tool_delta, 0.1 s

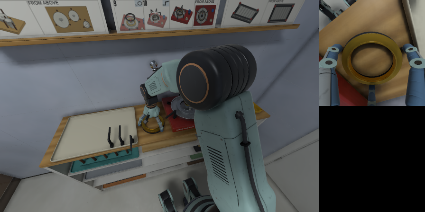R -42 563 421, 1 100 -1, -69 1 73, 142, tips 0 -83 146, 73 42 145, -71 41 146. Base. Head -23 45. Camera 584, 0 71 71, 100 0 0

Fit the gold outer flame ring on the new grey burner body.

R500500500t500503500i497498501m504498500 B500500500 E501500
